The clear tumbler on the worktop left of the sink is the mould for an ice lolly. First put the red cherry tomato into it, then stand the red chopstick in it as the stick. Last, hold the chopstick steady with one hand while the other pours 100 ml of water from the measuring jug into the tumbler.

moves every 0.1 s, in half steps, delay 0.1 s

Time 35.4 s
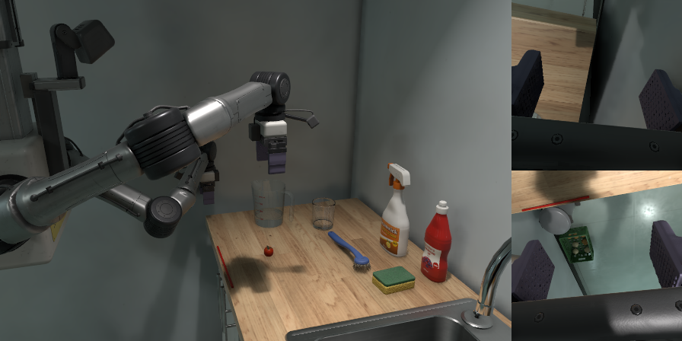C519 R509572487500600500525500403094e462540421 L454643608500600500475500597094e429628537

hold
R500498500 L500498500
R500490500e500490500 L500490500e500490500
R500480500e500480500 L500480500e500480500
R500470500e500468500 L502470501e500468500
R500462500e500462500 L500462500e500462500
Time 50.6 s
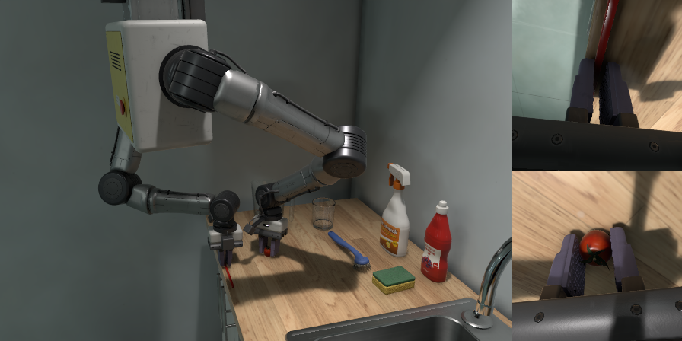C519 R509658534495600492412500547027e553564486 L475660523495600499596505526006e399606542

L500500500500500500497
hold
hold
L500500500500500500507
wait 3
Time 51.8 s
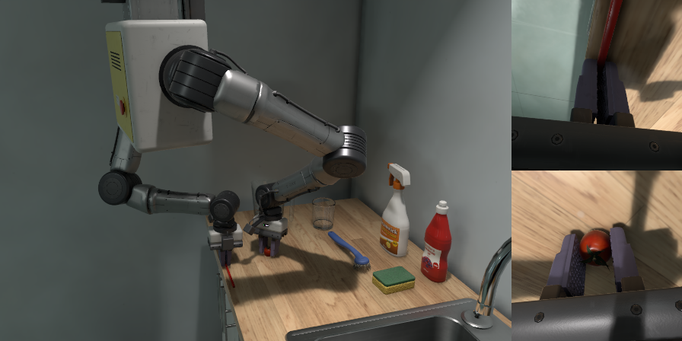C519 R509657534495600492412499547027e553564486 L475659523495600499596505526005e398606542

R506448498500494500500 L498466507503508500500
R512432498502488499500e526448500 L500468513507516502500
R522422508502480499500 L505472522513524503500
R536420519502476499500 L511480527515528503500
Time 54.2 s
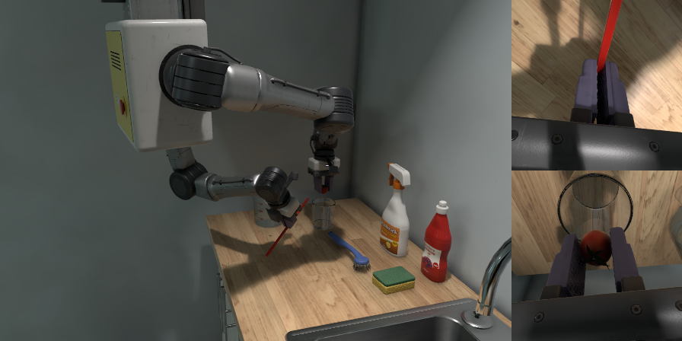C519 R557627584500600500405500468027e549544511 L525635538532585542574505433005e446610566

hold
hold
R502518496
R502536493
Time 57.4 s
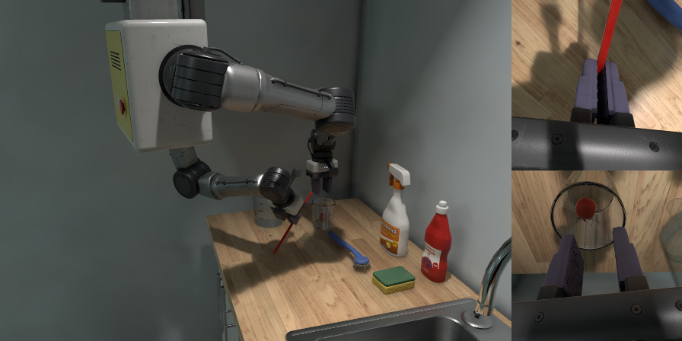C519 R553624582501600499410501456031e552540509 L533632545538576553578505438005e452609570

R450440492496476498500 L543462550530488476500
R448446493496478498500 L539458548530486476500
R448456493497480500500e504458505 L535454546531486478500e526490507
R451464493497480500500 L531452542531488478500e514496491
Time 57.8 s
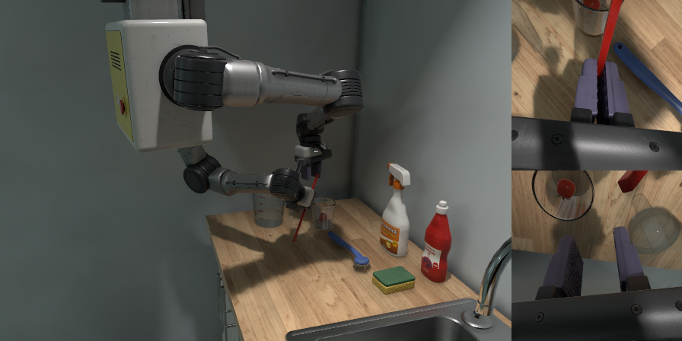C519 R543612580504600497419501441042e554530509 L542624555543556571584503446005e459606573

R452474492497480500500 L526452538530488480500e504500479
R455486493496480498500 L523450538532488482500e503500472
R459502494496478498500 L521448535533488481500e508498478
R465518495496478498500 L518448532533486481500e511496486
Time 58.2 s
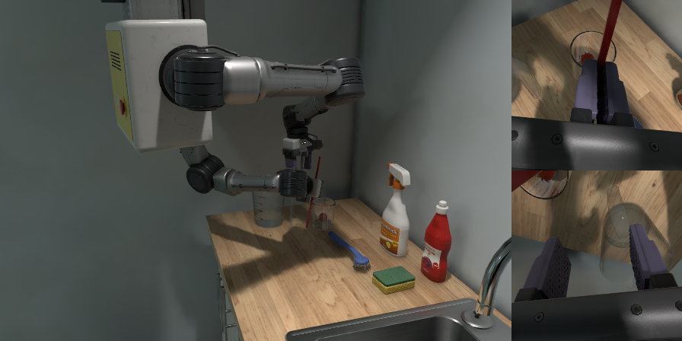C519 R533607579505600495429500430058e553526511 L547613564542532585589503455005e460606569

R472544494497478497500 L516448529535486482500e517494489
R481562495497478497500 L516448526533488484500e522490498
R490552498499484498500 L515452524531490485500e520490499
R496524501 L516462523528490487500e517492496
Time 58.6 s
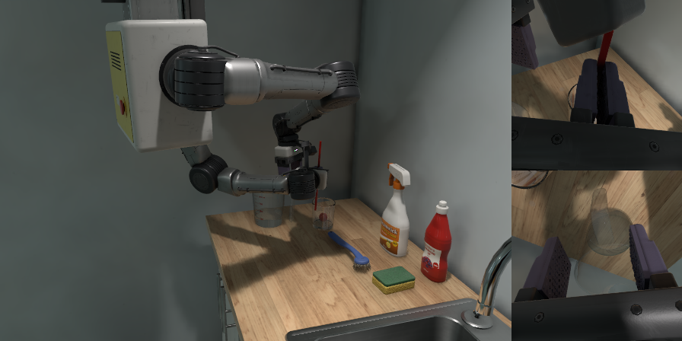C519 R528617578508599494441500419058e550532514 L551603570537505593593501463005e464604567

L523486528519492492500e517492499
R502502499500500500500 L526508533
L519512523
L508506509
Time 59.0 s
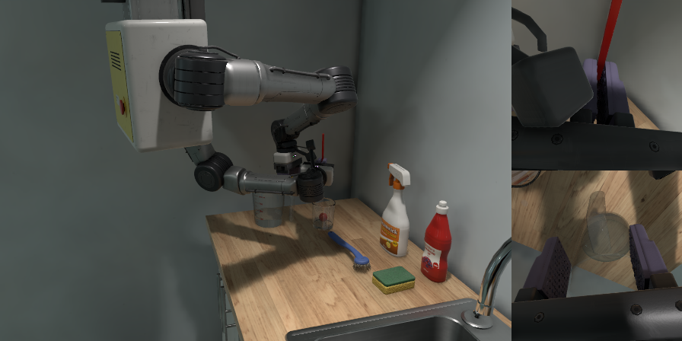C519 R528619578508600494442500418058e550533514 L555600575532493594595500468005e467603568

hold
L499502498500500500500
hold
R500500500500500500497 L500502500
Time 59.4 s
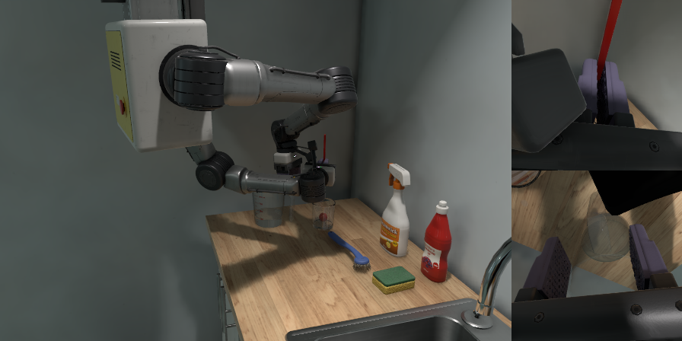C519 R528619578508600494442500418058e550533514 L556601576532493594595500467005e467603568

R500504500 L499516498
R502512499 L499534498
R502520499 L499552496
R500528497500500500497 L501560494
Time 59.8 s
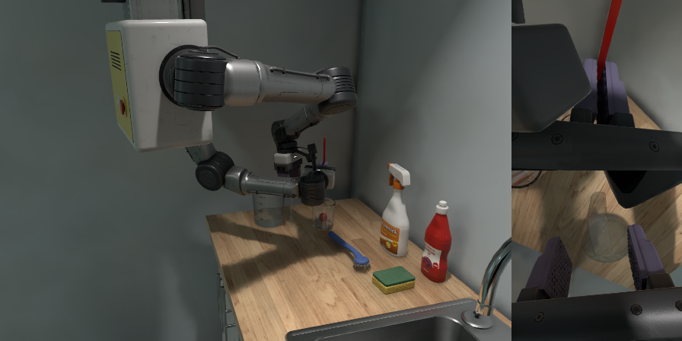C519 R528620578508599494442500418055e550534514 L555606576532493594595500468005e467603567

R502538496 L501564494
R505548496500502500497 L499562496
R505550496 L499556496
R503546497 L499544496e512494496
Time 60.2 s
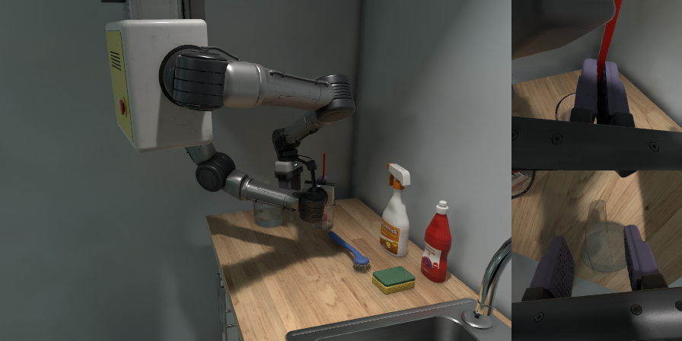C519 R529627577508599494442500419049e549539514 L555617575532492594595500468005e468602564

R502536499 L500530497e511494501
R502526499 L498520501
R502520499 L500514500
R502516499500500500497 L500512500
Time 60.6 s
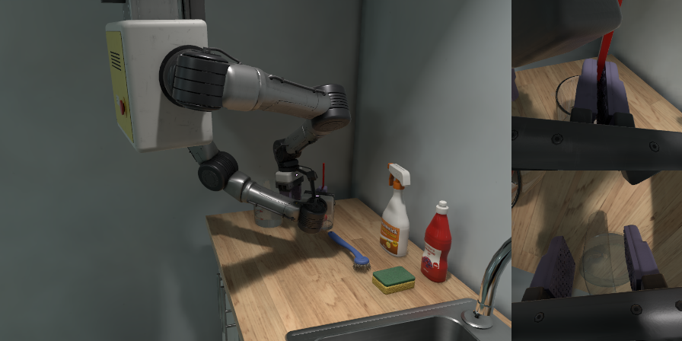C519 R529636577508599494441500419049e546545515 L555625574532493594595500467005e470601562

Le507496505
hold
hold
hold
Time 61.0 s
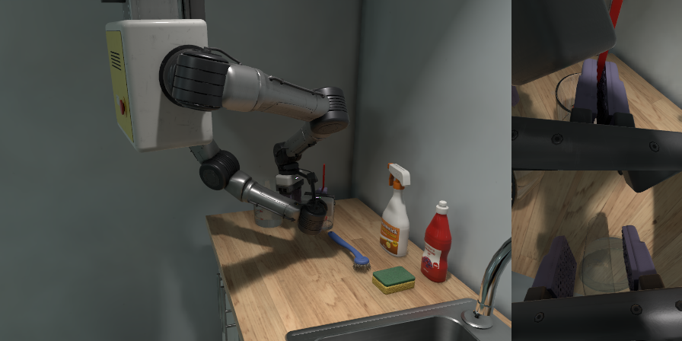C519 R530637577508599494441500419046e546546515 L555625574532492594595500468005e471600563

hold
hold
R500500500500500500460
R500500500500500500460
R500500500500500500463
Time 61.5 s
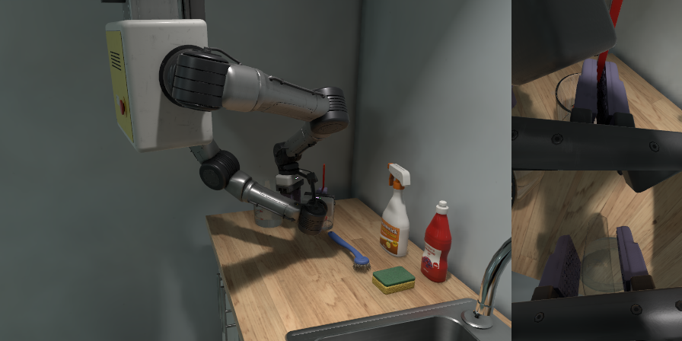C519 R530637577508599494441500419028e546546515 L555625574532492594595500468005e471600563

hold
hold
hold
hold
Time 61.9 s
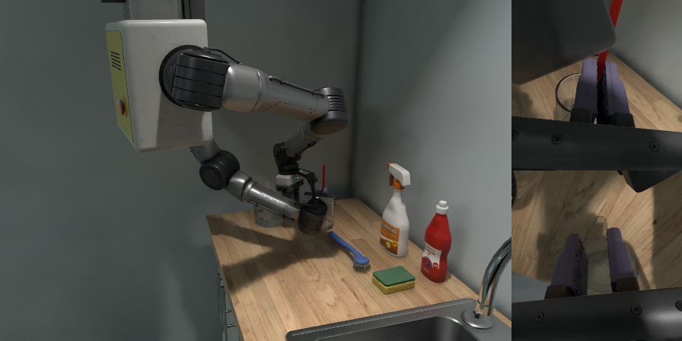C519 R530637577508599494442500419022e546546515 L555625574532492594595500468005e471600563

hold
R500490500
R500480500
R502460509500498500500
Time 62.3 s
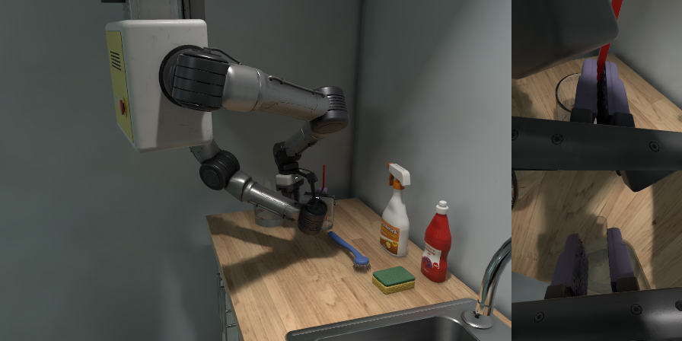C519 R530636577509599493441500419022e546545515 L555625574532492594595500468005e471600563

R505442519499496498500
R512422534497494497500
R521414542497492493500
R532410546495490491500
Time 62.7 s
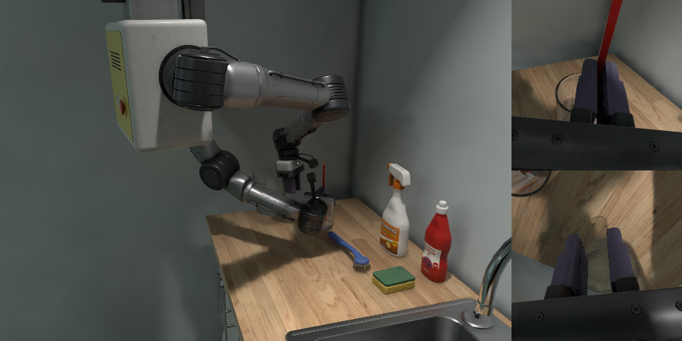C519 R532621582513599491445500416022e546535519 L555625574532492594595500468005e471600563

R540412543494490489500
R555418536494490489500
R564424528496488488500
R578432519494488487500
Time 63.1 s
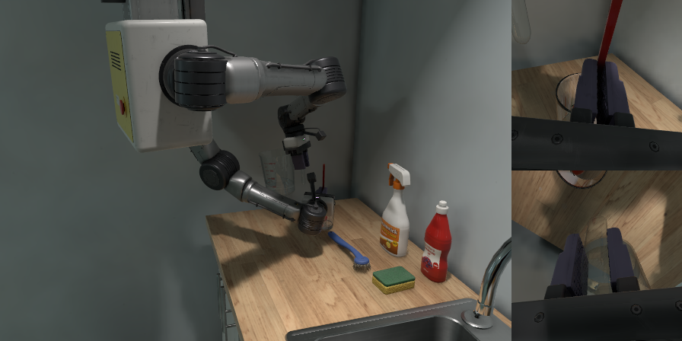C519 R543605590523597488452500412022e544525523 L555625574532492594595500468005e471600563

R585440513493486485500
R594454501493486485500
R597462493493486485500
R602474486495486484500
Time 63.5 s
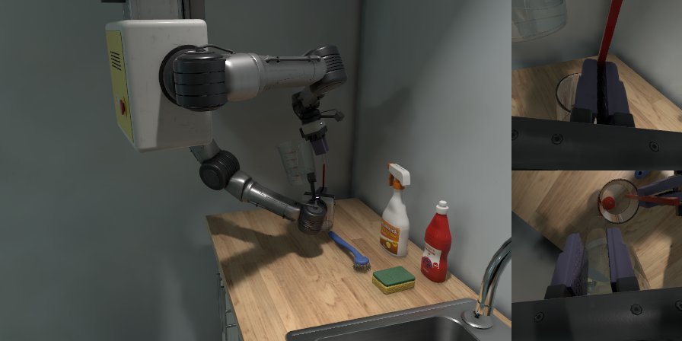C519 R562594591535592485461499408022e545520522 L555625574532492594595500468005e471600563

R601482485496486485500
R602492476495486484500
R602496474495486484500
R600504471496484483500
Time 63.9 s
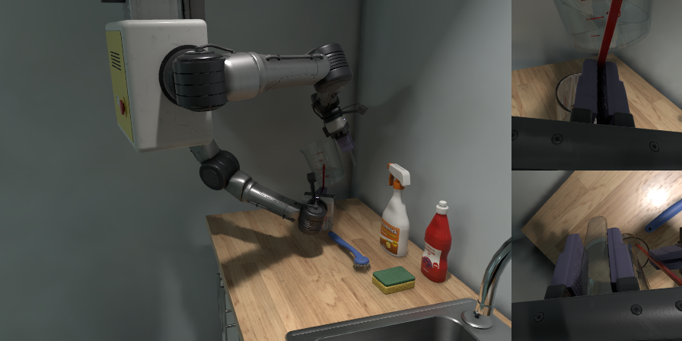C519 R584592586548586485471500404022e547520520 L555625574532492594595500468005e471600563

R596512469498482481500e520524474 Le500500500
R590522468495480478500
R580528471495480475500e515534475
R549528484497478474500e514532476
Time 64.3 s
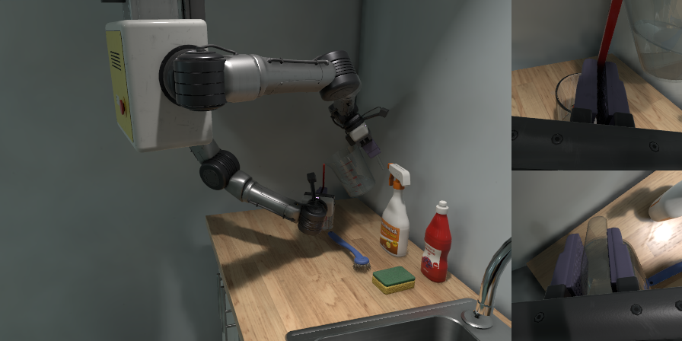C519 R603596580564576490484500401022e551526515 L555625574532492594595500468005e471600563

R517526496497478474500e510534481
R487516506497484474500e504524492
R471506508500492474500
R469496507501496476500
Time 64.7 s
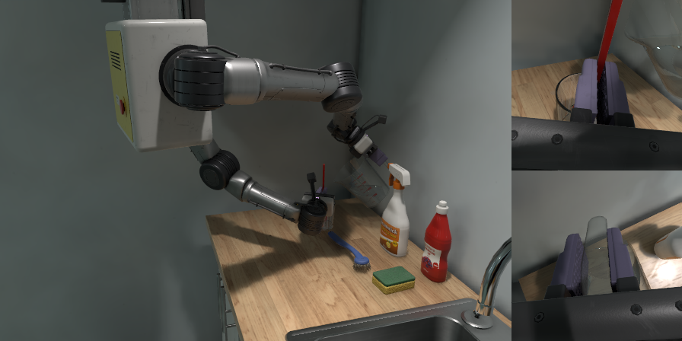C519 R604600580577564496495500400022e552530512 L555625574532492594595500468005e471600563

R471494503499498480500
R476494502499500483500
R480496501499500486500
hold
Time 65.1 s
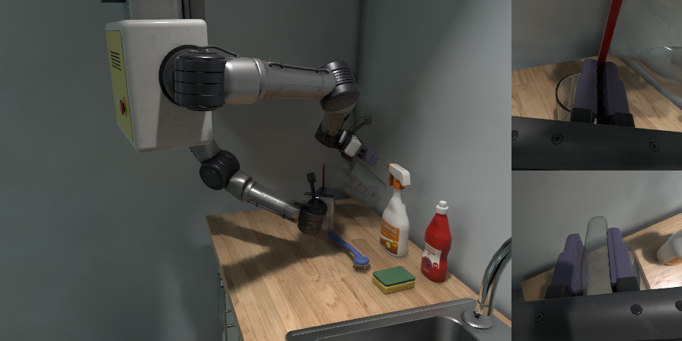C519 R598599581586550497496500400022e550530515 L555625574532492594595500468005e471600563

hold
R500498500
hold
hold
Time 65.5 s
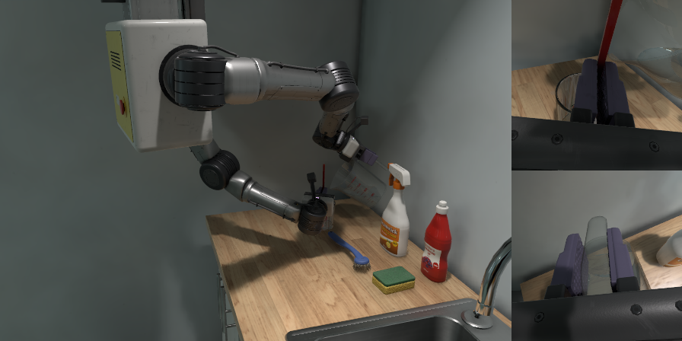C519 R597599581587550497496500400022e550530515 L555625574532492594595500468005e471600563

hold
R500498500502500499500
hold
R500498500
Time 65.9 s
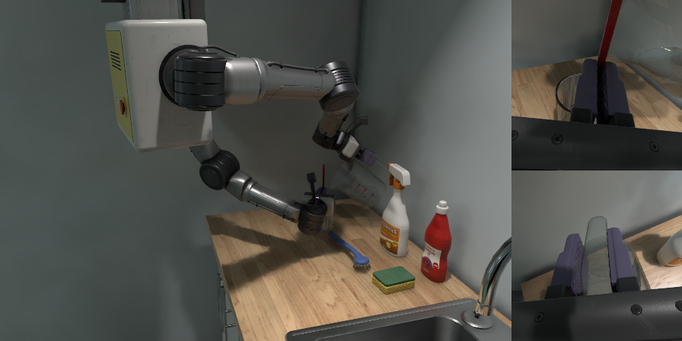C519 R597599581587549497496501400022e550530515 L555625574532492594595500468005e471600563

hold
hold
hold
hold
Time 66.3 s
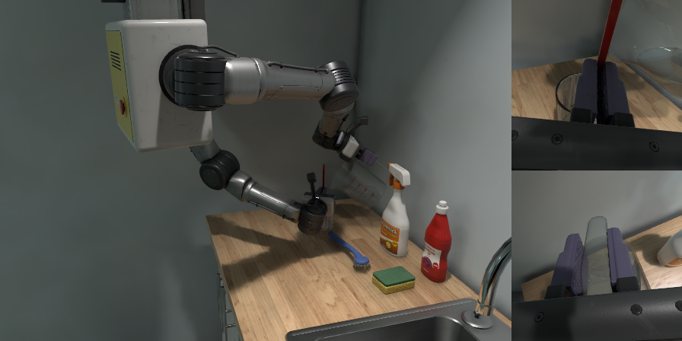C519 R597599581587549497496501400022e550530515 L555625574532492594595500468005e471600563

hold
hold
hold
hold
